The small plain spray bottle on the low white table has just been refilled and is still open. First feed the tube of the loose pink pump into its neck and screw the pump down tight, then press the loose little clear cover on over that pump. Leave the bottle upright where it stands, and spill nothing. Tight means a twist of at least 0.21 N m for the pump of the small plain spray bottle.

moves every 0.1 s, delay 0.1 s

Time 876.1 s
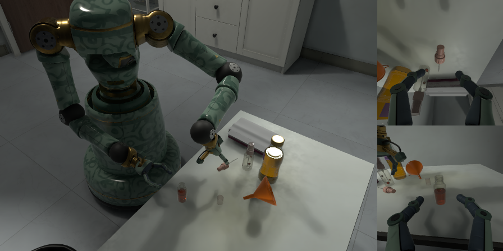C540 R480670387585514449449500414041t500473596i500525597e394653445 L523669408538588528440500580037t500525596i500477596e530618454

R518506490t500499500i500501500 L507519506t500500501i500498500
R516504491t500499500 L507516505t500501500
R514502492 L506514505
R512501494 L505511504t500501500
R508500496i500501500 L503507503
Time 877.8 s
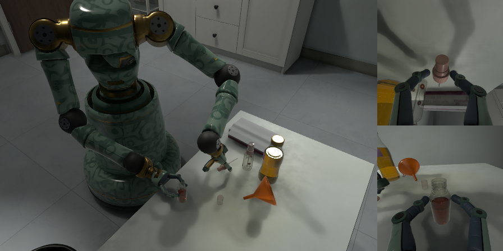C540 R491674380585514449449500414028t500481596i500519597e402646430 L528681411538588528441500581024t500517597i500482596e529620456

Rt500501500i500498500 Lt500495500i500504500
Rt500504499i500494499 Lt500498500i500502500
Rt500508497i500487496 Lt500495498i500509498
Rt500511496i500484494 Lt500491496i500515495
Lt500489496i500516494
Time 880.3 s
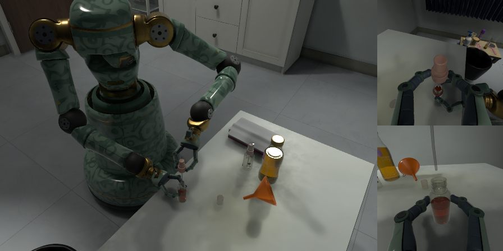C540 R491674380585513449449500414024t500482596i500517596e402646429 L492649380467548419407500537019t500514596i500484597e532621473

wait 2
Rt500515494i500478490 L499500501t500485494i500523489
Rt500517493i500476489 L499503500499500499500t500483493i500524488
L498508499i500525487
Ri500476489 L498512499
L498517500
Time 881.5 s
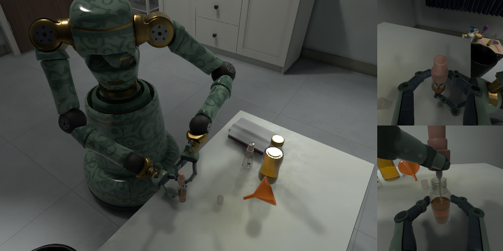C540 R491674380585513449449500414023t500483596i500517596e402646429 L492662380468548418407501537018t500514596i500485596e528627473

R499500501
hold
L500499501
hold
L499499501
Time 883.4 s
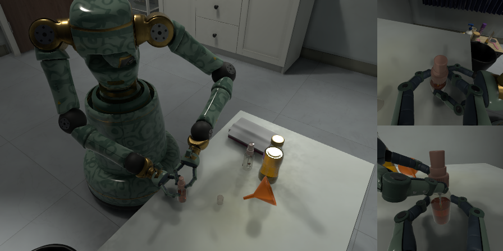C540 R491674380585513449449500414023t500483596i500517596e402646429 L492667380462547420410500543018t500514596i500485596e530623469

L499499501500507500500
L497499500500508500500
L499500500500507500500
L501500501500507500500
L502500501500509500500
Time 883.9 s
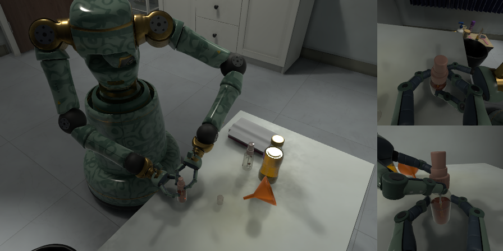C540 R491674380585513449449500414023t500483596i500517596e402646429 L492667380452547426416500554018t500514596i500485596e535608457

L501499501500511499500
L500499501501512499500
L500500500500515500500
R499500501 L500499500500520500500e491490476
L501499500500524499500e489496477
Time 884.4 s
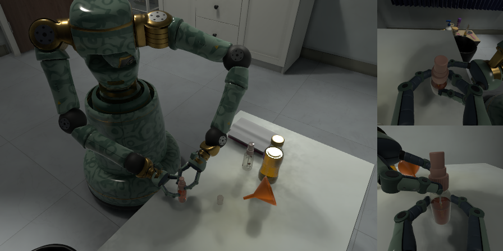C540 R491674380585513449449500414023t500483596i500517596e402646429 L492667380436546439431500573018t500514597i500485596e533599445

L501500500501525499500e488502478
L500499500501522500500
L500499500500517500500e490508487
L500499501500511500500
hold
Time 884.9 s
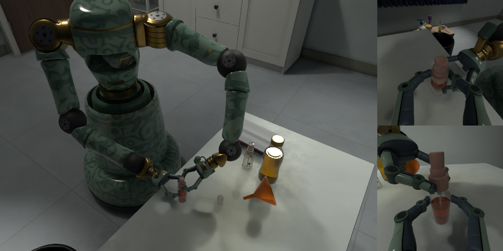C540 R491674380585513449449500414023t500483596i500517596e402646429 L493667380418547468464500593018t500514597i500485596e528600437

hold
hold
hold
hold
Lt500491497i500513496
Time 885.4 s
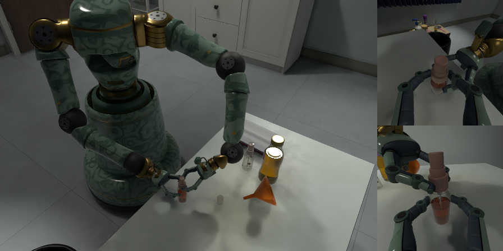C540 R491674380585513449449500414023t500483596i500517596e402646429 L493667380417547470466500594018t500514597i500485596e528600437

Lt500501500i500501500
Lt500502500i500498500
Lt500504500i500497500
Lt500511500i500491500
L499499500i500490500
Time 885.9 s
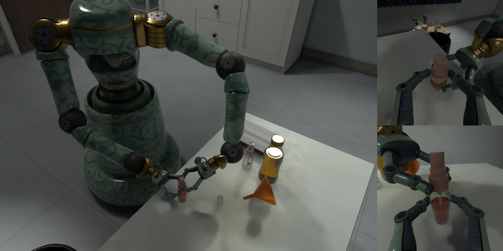C540 R491674380585513449449500414023t500483596i500517596e402646429 L493667380417547470465500594025t500517597i500481597e528600437

Lt500506500i500494500
Li500498500
L499499501500496500500
L499498502500490500500e508503513
L499497502500480499500
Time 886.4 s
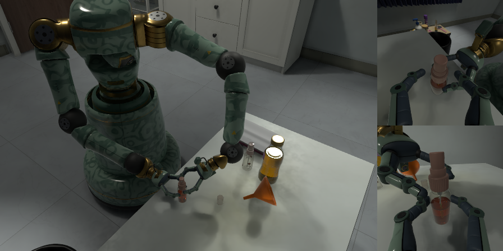C540 R491674380585513449449500414023t500483596i500517596e402646429 L493667380419547466462500592040t500525597i500474597e529601440

L498496501500469499500
L498496501501467499500
L499497502502474498500
L498498501502481498500
L498498501502483498500
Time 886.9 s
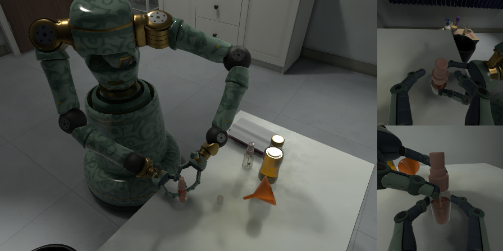C540 R491674380585513449449500414023t500483596i500517596e402646429 L492666380445550433423500564040t500525597i500474597e535605455

L498498501503483498500
L498498501505480497500
L498497500508475497500
L500496500510470496500e488526506
L500495499515467497500
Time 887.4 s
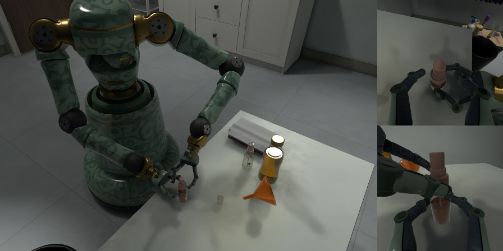C540 R491674380585513449449500414023t500483596i500517596e402646429 L492665380476560424404499529040t500525597i500474597e531620465

L499495499521465498500
L499497499526465501500
L499497499529467504500
L500497499530471508500
L500497499531473512500e480500465
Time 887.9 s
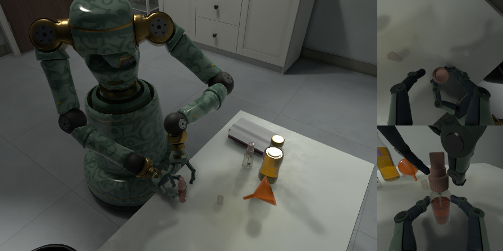C540 R491674380585513449449500414023t500483596i500517596e402646429 L492664380514588455406498467040t500525597i500474597e521628449

L500497499528473515500
L500497499523473515500
L500498500515476511500
L500499500507481505500
L500499500502489501500
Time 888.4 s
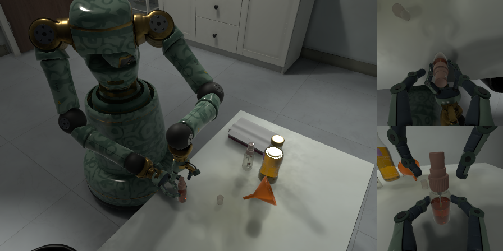C540 R491674380585513449449500414023t500483596i500517596e402646429 L492664380501600499432500427040t500525597i500474597e513628439

hold
L499499501500500500500
hold
hold
Rt500519492i500472486 Lt500495500i500505500
Rt500527485i500463474
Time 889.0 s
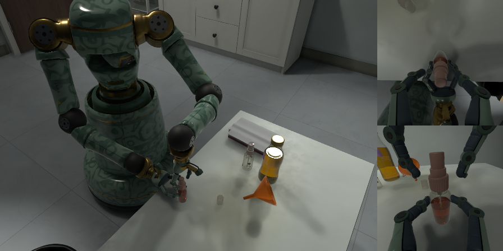C540 R491674380585513449449500414023t500483596i500517596e402646429 L492664380500600500436500423040t500525597i500474597e513628439

Rt500528483i500462471 Lt500495500i500505500
Ri500462471 Lt500494500i500505500
Rt500528483 Lt500494500i500505500
Lt500494500i500505500
Lt500493500i500505500
